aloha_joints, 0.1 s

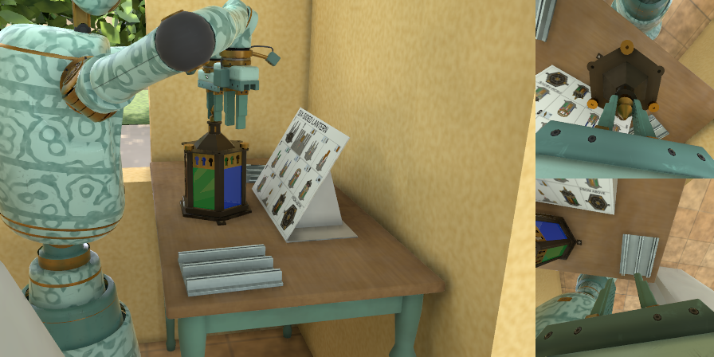R joints 148 65 -117 128 154 -114 85, 359 -280 1102, -1 -1 -100, 20 -98 0, 34. L joints 102 22 -77 108 143 -128 -37, 420 55 1051, 0 0 -100, -18 98 0, 26. Torso joints 295. Base. Camera -41 -1388 1336, 38 88 -29, 92 -39 2
[1.776, 0.390, -1.347, 1.887, 2.489, -2.235, -0.645, 0.24, 2.578, 1.126, -2.034, 2.232, 2.694, -1.992, 1.485, 0.31, 0.295, 0.000, 0.000, 0.000]

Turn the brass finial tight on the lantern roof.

[1.693, 0.373, -1.251, 1.895, 2.513, -2.363, -1.084, 0.00, 2.580, 1.126, -2.034, 2.232, 2.695, -1.992, 1.486, 0.31, 0.294, 0.000, 0.000, 0.000]
